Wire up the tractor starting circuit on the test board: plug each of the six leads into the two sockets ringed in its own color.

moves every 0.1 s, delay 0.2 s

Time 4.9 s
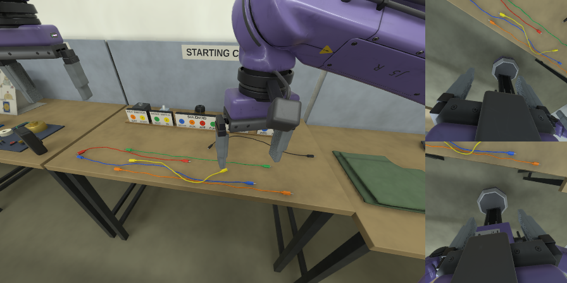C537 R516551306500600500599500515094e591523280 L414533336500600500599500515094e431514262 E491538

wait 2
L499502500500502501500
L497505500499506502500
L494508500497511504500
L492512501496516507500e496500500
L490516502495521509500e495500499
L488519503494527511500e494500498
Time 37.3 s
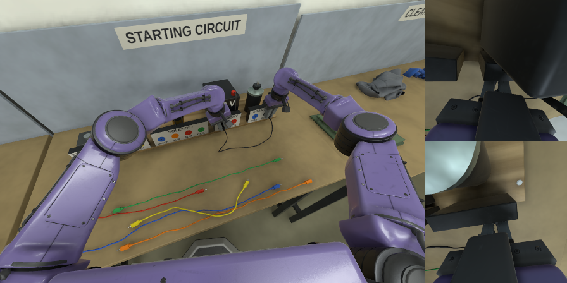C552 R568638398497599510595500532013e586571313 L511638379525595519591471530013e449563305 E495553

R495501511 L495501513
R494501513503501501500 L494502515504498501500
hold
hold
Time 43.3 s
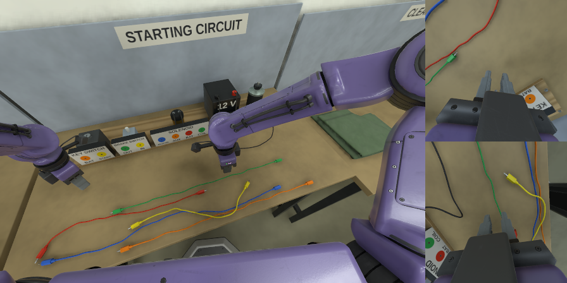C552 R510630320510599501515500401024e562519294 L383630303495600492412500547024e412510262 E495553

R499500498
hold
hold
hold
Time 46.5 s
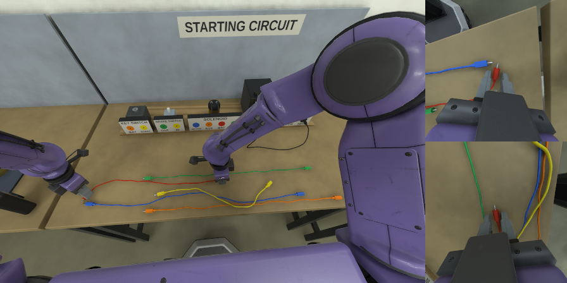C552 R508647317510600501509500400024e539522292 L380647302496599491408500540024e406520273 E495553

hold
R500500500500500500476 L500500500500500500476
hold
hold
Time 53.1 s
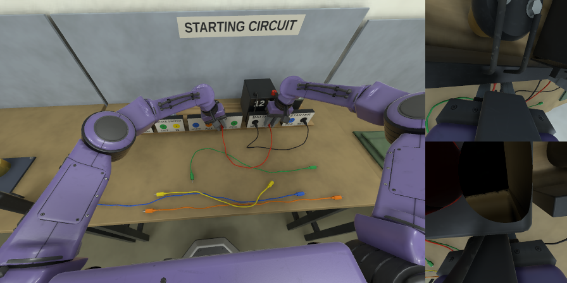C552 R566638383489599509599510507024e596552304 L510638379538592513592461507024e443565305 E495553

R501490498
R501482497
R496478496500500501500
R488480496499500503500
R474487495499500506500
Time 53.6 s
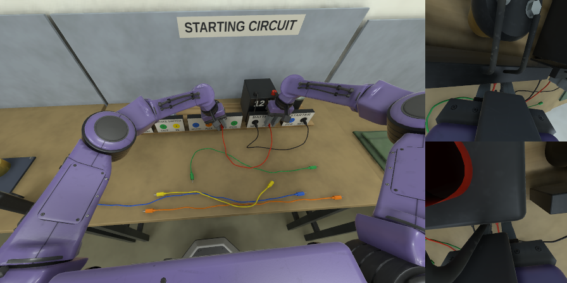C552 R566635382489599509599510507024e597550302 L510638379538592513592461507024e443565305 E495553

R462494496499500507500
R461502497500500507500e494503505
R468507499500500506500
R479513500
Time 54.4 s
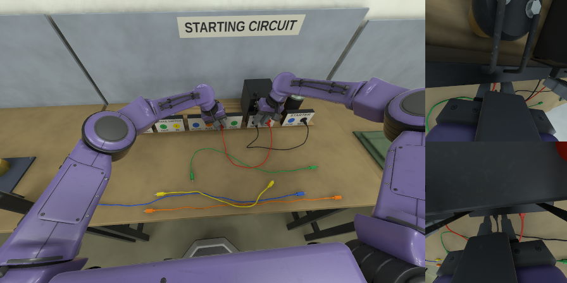C552 R551635381480598509598520507024e593551305 L510638379538592513592461507024e443565305 E495553

hold
L500500499
R500500500500500500476
hold
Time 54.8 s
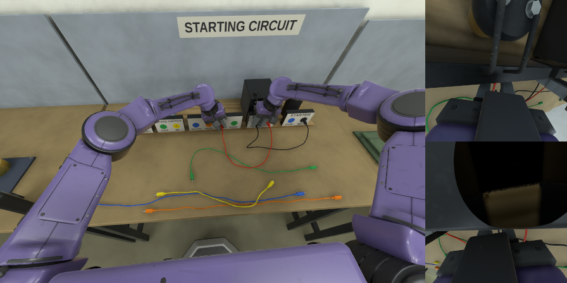C552 R550637381479597509598520507024e593552305 L510638379538591513592461507024e443565305 E495553

hold
hold
hold
hold
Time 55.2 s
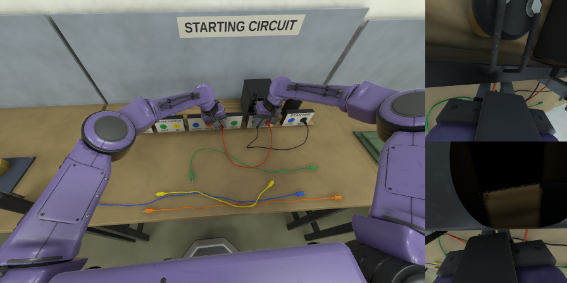C552 R550637381479597508598520507012e593552305 L510638379538591513592461507024e443565305 E495553

R500500503501500500500
R500501505
R500501507502501500500
R500501509503501500500
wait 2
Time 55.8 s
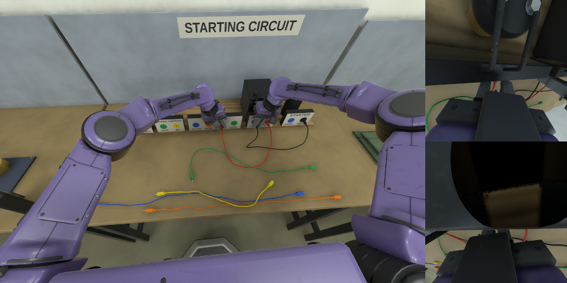C552 R550638382479597509598520507012e592552307 L510637379538591513592461506024e443565306 E495553

hold
hold
R500501511503501500500
R500501513
hold
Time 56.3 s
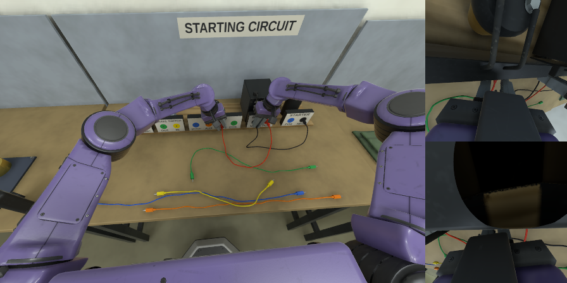C552 R550638382479597509598520507012e592552307 L510637379538591513592461506024e443565306 E495553

hold
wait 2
R500501509
R500501506502501500500
R501501502501501500500
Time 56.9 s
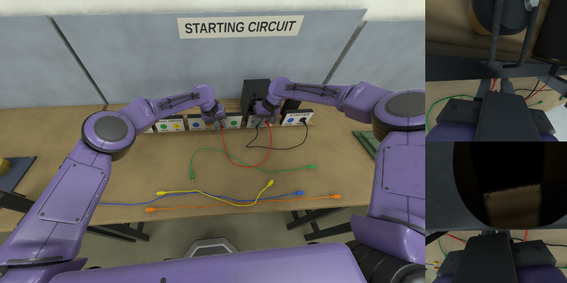C552 R550638383480598509598520507012e592553308 L510637379538591514592461506024e443565307 E495553

R501500499499500500500
R500500498
hold
R500500499
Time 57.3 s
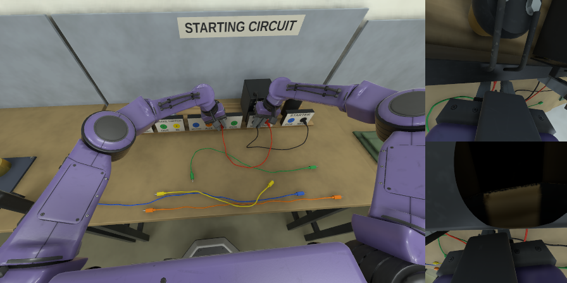C552 R550637381480598509598520507012e593551306 L510638379538591513592461507024e443565305 E495553

hold
R501500499
hold
R501500498500500500512
hold
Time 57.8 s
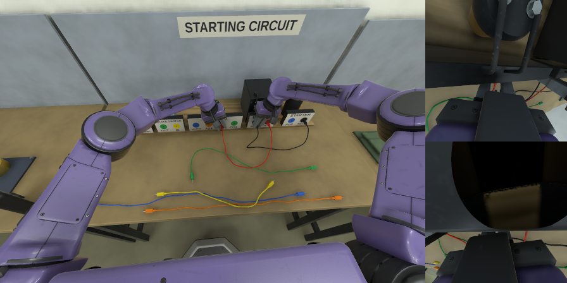C552 R550637381480598509598520507012e593551305 L510638379538591513592461507024e443565305 E495553

R500500498
R499500500
R499499500 L499499500
R502493497500501500500 L496494497500502500500
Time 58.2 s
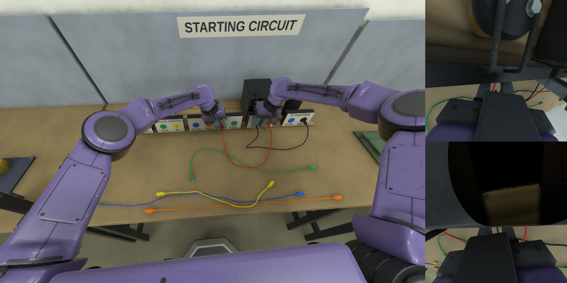C552 R550637381479597509598520507024e593551305 L510638379538592513592461507024e443565305 E495553

R506486493500502500500 L493488492500504501500e486491500
R511483488500506499500 L491484487500511502500
R515483484500509499500 L489484482500518503500
R517486482500513498500e517485482 L488486479500526503500
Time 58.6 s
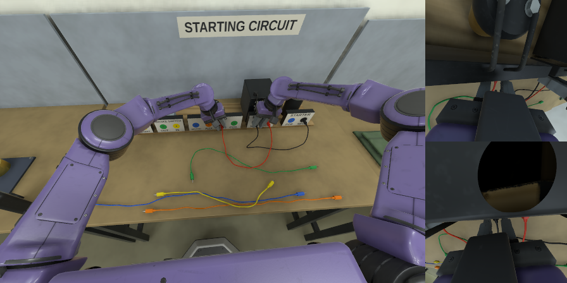C552 R551635379480598509598520506024e595549303 L509636377538592512592461504024e440562304 E495553

R520489482499516498500 L487490478500531504500
R520492482499517498500 L487492477501535504500
R521494481499518498500 L487493476502536505500
R521495480499518497500 L487494475502537505500
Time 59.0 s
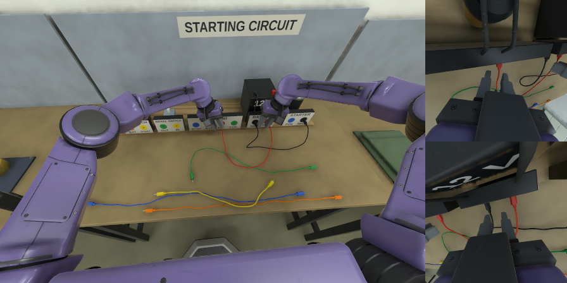C552 R557631374483598512598518492024e600544297 L505631371537593502591465479024e435561305 E495553

R521496480499518497500 L487495475502537504500
R522497480499518497500 L487496475502537504500
R522499480499519498500 L486498476503537504500e489500499
R522500480499519498500e510489483 L486499476503537504500
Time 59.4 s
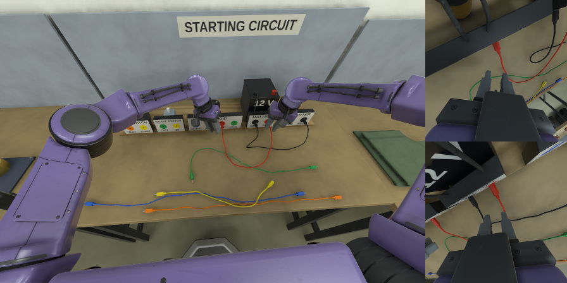C552 R563629368488598514595515473024e603539292 L501629363531595491577470444024e432559304 E495553

R522500480499519498500e509490483 L486499476504537503500
R522500480499518497500e508490484 L486500476504536503500
R522501480498518497500 L486501476504536502500
R521502480498518498500 L486501477504536502500
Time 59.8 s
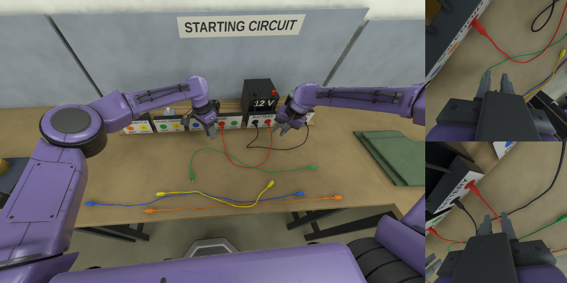C552 R570629362493599515588513454024e606536286 L497629356522596484549475417024e428559304 E495553

R521503480498518498500 L486502477504537501500
R521503480498518498500 L486503477505537501500e483501497
R521503479498518498500 L487504477505537501500e481503496
R521504479498518498500 L487504478505536500500
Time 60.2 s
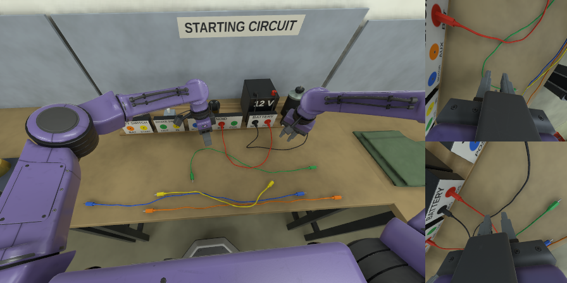C552 R577630356498599514577510437024e608533281 L492630349513597482513480403024e424559303 E495553

R521505479498519498500 L487505478505536500500
R521506480498519498500 L487505478504536499500
R521507480498519498500e500493490 L488506479504537498500
R521507480498518498500e500494491 L488507479504537498500
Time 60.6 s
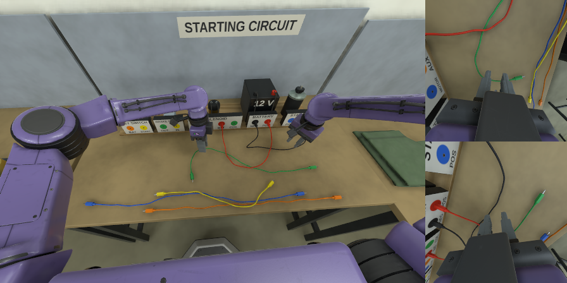C552 R584631349503599512563508423024e608529278 L488631342506599484474486404024e418559302 E495553

R521508480497518499500 L488508479504537498500
R521508480497518499500 L488508479504537497500e478513494
R520508480497518499500 L488508479503536497500
R520508480498518499500 L489508479503536496500
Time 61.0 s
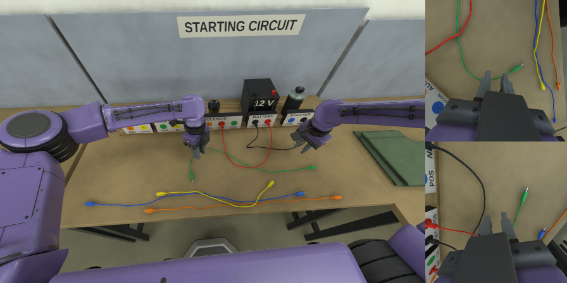C552 R591633343506599509546505411024e608527275 L484633335502599487438491422024e411562300 E495553

R520508479498518499500 L489508479503536496500
R520508479498517499500e500496494 L489509479502534496500e480514492
R520508480498515499500e501497494 L490508479502530496500e481514491
R518508482498512499500e502499494 L490508480501524497500e483513492
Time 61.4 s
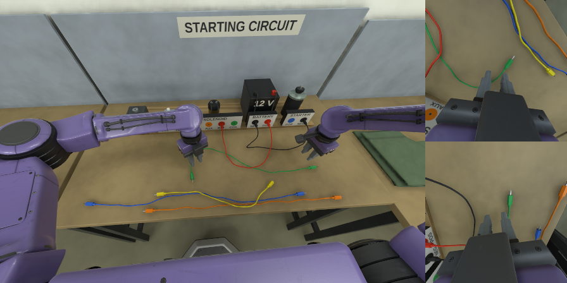C552 R597636337508600505528502404024e607525273 L481636328502599490412497452024e405566298 E495553

R516507485498509499500 L491507482501517498500
R510504490 L494505487500510499500
R506502494 L496503493
R502501497500501500500
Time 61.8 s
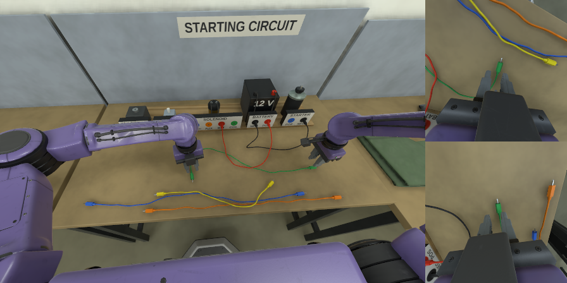C552 R603639331510600502515500401024e608525271 L478638322502600491403500476024e400569295 E495553

hold
hold
L500500500500500500500
R500501500 L500501500
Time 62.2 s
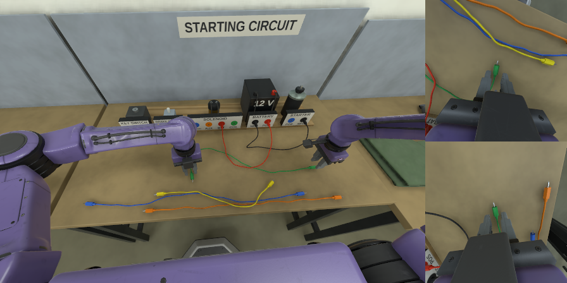C552 R604639330510600501514500401024e608525271 L477639321502599490402500478024e399569295 E495553

R499509501 L500509500
R499518502 L500518500
R499524502500501500500 L500524501
R500524502e502512515 L500524501
R500519501 L500520500
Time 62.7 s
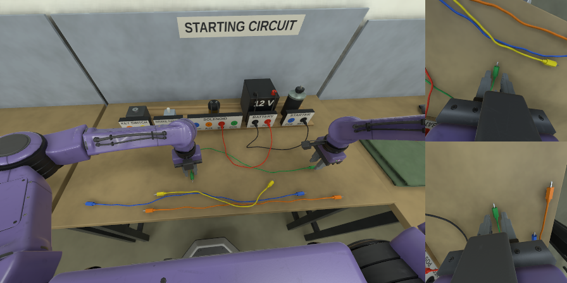C552 R603643331510600501514500401024e608527274 L477643321502600490402500478024e400571296 E495553

R500514500 L500514499
L500508499
R500504499 L500504500
hold
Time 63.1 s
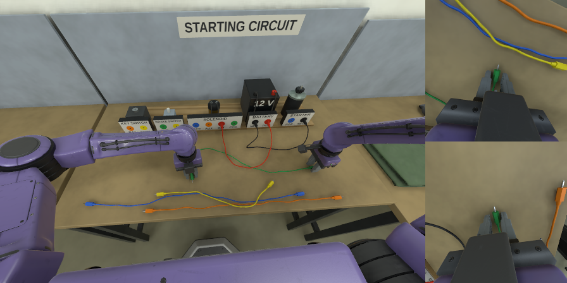C552 R603649331510600501513500401024e608529277 L477649321502599490402500479024e400574296 E495553

R500500500500500500476 L500500500500500500476
L500500500
hold
hold
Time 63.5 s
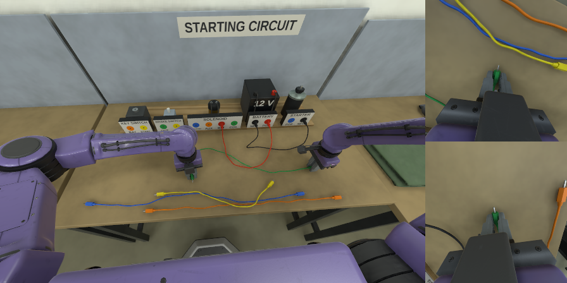C552 R603649331510600501513500401013e608530277 L477649321502599490402500479013e400574296 E495553

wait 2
R498489500500499500500 L500489501500499500500e498498499
R496477500500497500500 L500479501500496500500
R493465501501494500500e499485479 L500470502500489500500
R490459501501491500500e499485475 L499467502500482501500
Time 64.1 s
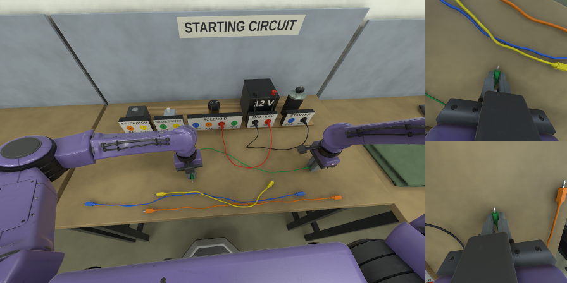C552 R603647331510600502514500401013e608528276 L477647321503599490403500477013e400574295 E495553

R487457503501487500500e500486474 L499466503500475501500
R484458505500484500500e500488477 L498465504499469501500
R479461508500483501500 L496466506499465501500
R474465510501482501500e493489489 L494467507499464501500
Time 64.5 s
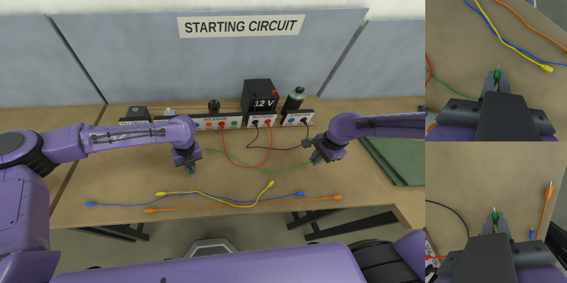C552 R599633332509599504526501403013e608523268 L477636323504600491411500455013e399566295 E495553

R469470511501482501500 L491469509499464501500
R464475513501482500500 L488471512499464501500
R461481514501482500500 L484474515499463501500e492480490
R458486516501481501500 L481478517499463501500e491483489
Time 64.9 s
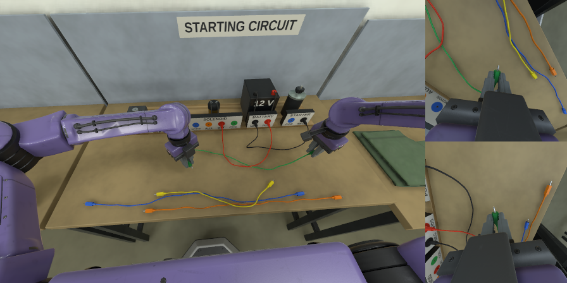C552 R591623335508599507544502410013e605520266 L475626325506600492435498424013e397558292 E495553

R458490516501481501500 L478483519498463501500e490487489
R457492516501481502500 L477487520498464500500e490489489
R457494516501482501500 L475490521499464500500e490491489
R456495517501482502500 L474493521499464500500e491493490
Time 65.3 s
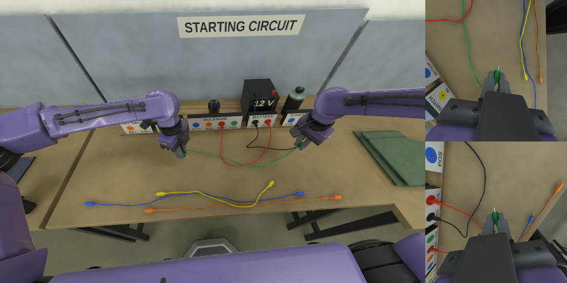C552 R578619340506599509562503421013e603520270 L468620331508599494470496405013e394553289 E495553

R456497517501482501500 L473496522499463501500e491493490
R456498517501482502500 L473497523499463500500e493495492
R456499517501481502500 L474499523499463500500e493496493
R456500516501481502500 L474501522499464500500
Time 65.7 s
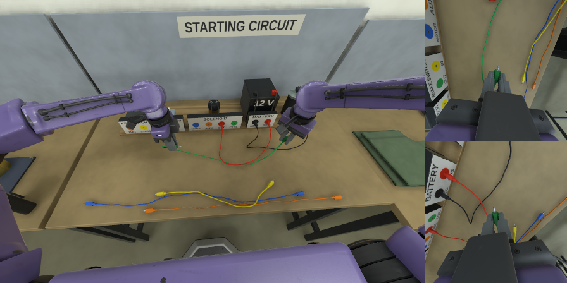C552 R564618345503599510576504435013e599521277 L460618338510599496510495401013e392551286 E495553

R456501516501481502500 L474503522499464500500
R456503516501482501500e483509525 L474505522499464500500
R456504517501482501500 L475508523499463499500
R457506518501482501500 L477510524500463499500
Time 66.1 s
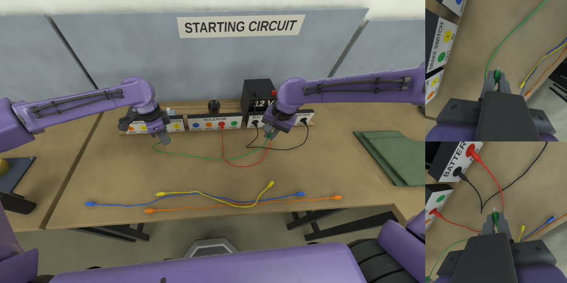C552 R550618351499599511587506452013e593523285 L452619345511599499547494412013e390550284 E495553

R458508519501482502500 L480513525500463499500
R460511521501481502500 L483515526500464500500e505503506
R464515523500481502500 L486518526499464499500
R469519526500481502500 L489520526499464499500
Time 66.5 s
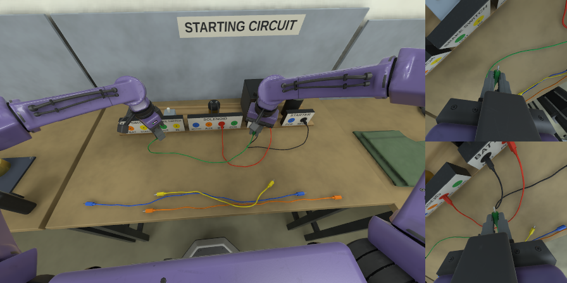C552 R537620357496599511595507470013e587526294 L445622353512599503578493438013e391550284 E495553

R475524529500482502500 L491522526500463499500
R480527530501482502500 L493523526500464499500
R486530531501483502500e489536525 L495524525501466499500e514508513
R491530530501485501500e490537522 L496523524501470499500
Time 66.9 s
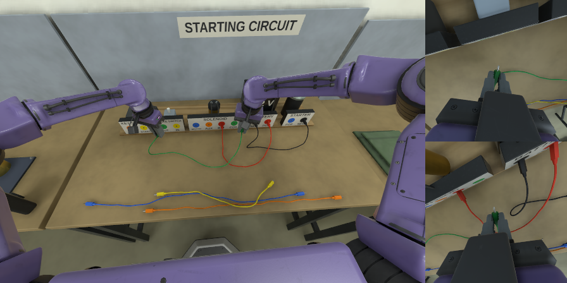C552 R528627365492599509599509490013e581535303 L442629361511599507596491474013e394551288 E495553

R496527525501488501500 L498521521501476499500
R499521520501492501500 L498518517500483500500
R500513512501495500500 L499511511500490500500
hold
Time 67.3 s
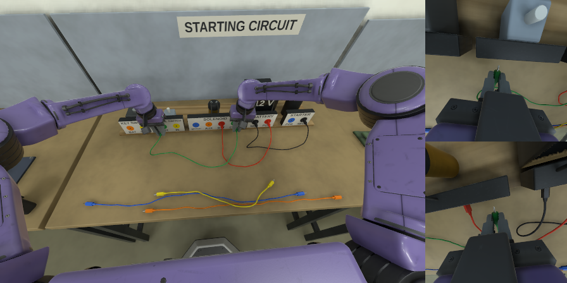C552 R525636373490599509599510505013e578545309 L441636368509599510600490502013e399554292 E495553

R500502502500499500500
R500500500
hold
hold
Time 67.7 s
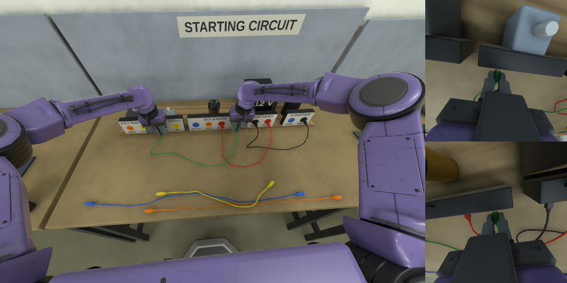C552 R525637375489599509599510507013e577547310 L441637369509599511599490506013e400555293 E495553

R500500502 L500501502
R500500504 L499501504
R499499507 L499501507
R499500509501500500500 L499500509501500500500
R499500510 L500500510
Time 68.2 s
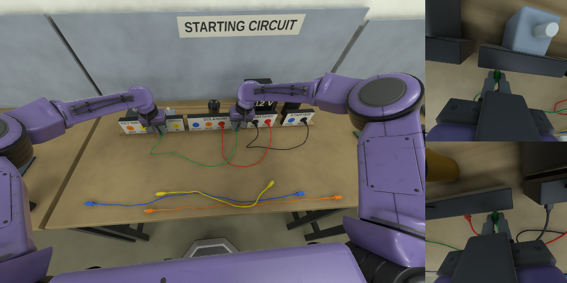C552 R525637376489599509599510507013e577547310 L441637370509599511599490506013e400555294 E495553

R499500510 L500500510
R500500511501500500500 L500500510501499500500
R500500513 L499500512
R500500515502500500500 L499500514502499500500
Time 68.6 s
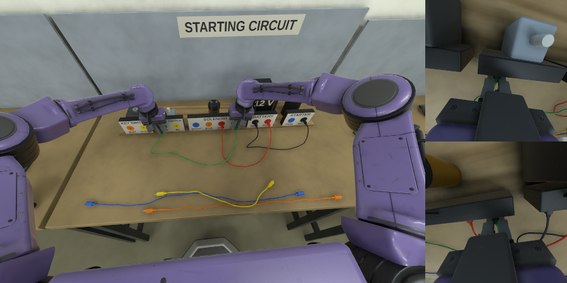C552 R525637379489599509599510507013e575549312 L441638373509599511599490506013e402556295 E495553

R500500514 L499500514502500500500
R500500514
R500500513
R500500505501501500500 L500500505501500500500
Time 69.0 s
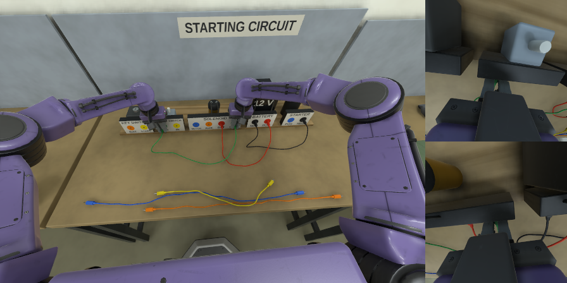C552 R525637381489599509599510507013e573551314 L440638376509599511599491507013e404558298 E495553

R501500499500501500500 L500500499500500500500
R501500498 L500500498
hold
hold
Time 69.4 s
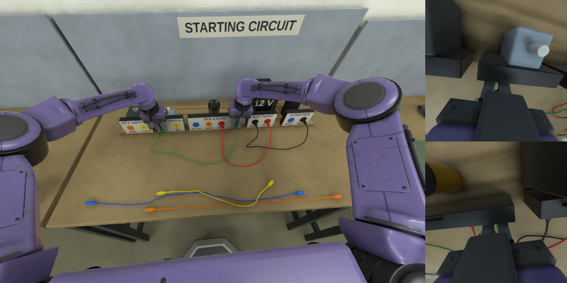C552 R525637381490599509599510507013e574550312 L440638375509599511599491506013e403557296 E495553

hold
hold
R501500499500500500511 L500500499500500500511
hold
R500499499
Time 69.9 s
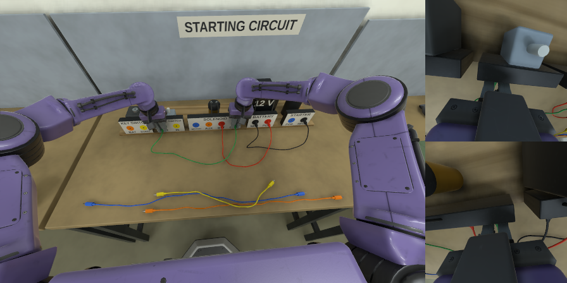C552 R525637380489599509599510507017e574549311 L441637374509599511599490506013e403556295 E495553

hold
R501495496 L500495496500499500500
R504487491499502500500 L500486490500497500500
R509480480500504500500e517479488 L501479479500492500500e486481486
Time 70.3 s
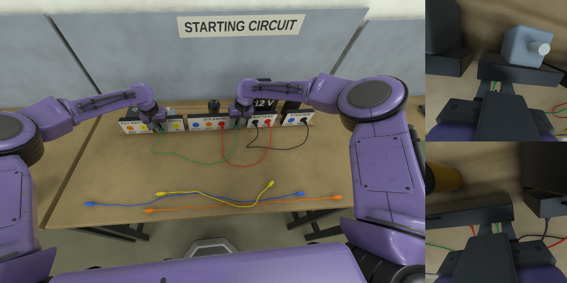C552 R525637380489599509599510507024e574549311 L440638374509599511599490506024e403556295 E495553

R514477468500508499500e523471481 L503477466500485501500e481473480
R518481457500512498500e526466476 L504481456499478501500e482470477
R521486452500516498500e524465473 L505486450499471502500e486466476
R522492450499519498500e521466471 L506492448499466502500e492465477
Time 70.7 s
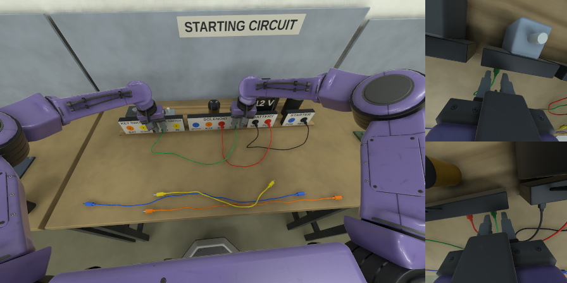C552 R528632374490599510600510502024e581541306 L441632367507599512598491516024e398549290 E495553

R523496449499521498500e518468471 L507496447498463502500e497465479
R524499448499521498500e514470471 L507499446498462502500e502466480
R524501447499521497500e511471471 L507501446498462502500e506468482
R524504447499521497500 L507504445498462501500
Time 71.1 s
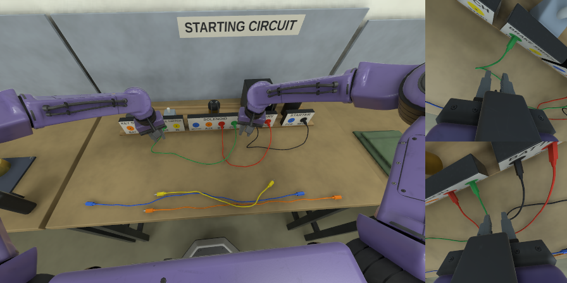C552 R534629358494599511598508482024e587531297 L443629351501599513586493550024e396538283 E495553

R523506447498521498500 L507506445498462501500
R523509448498521498500 L507509446497462501500e517472488
R523511449498521498500 L507511447497462501500e520474490
R523513449498521498500 L507513447497462501500e522477492
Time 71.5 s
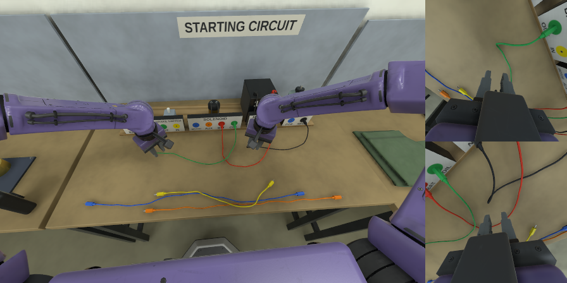C552 R542630342499599511592505460024e589522289 L445630334495599510559495580024e400528278 E495553

R523515450498521498500 L507514447497462501500
R522515451498520498500e489482483 L508514448497463501500e536473493
R520514454498519498500e487484486 L507514451498466500500e546471493
R517512460499516498500e487487489 L506512458498471500500e549473492
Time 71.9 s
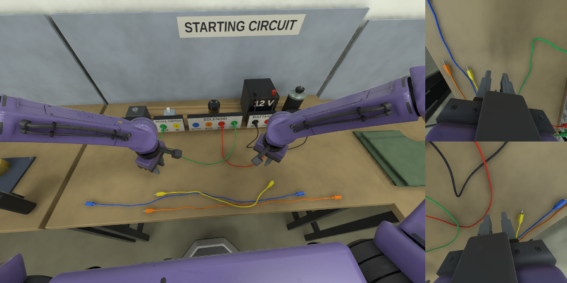C552 R550635324504600509578502438024e586516282 L448635316491600504517498599024e408521276 E495553

R514510469499512498500e489490492 L505510467499478500500e544479492
R509507479499508499500e492494495 L503507478499486500500e533486494
L501504488e519493496
R502501495 L500502495499497500500e508497499
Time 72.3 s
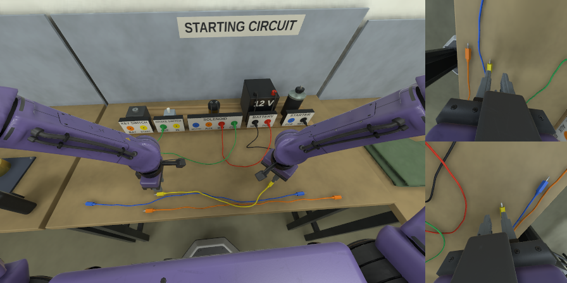C552 R554638314507599507569501427024e582512279 L450638305490600500491499600024e422513273 E495553

Le502499500
hold
L500500500500500500500
hold
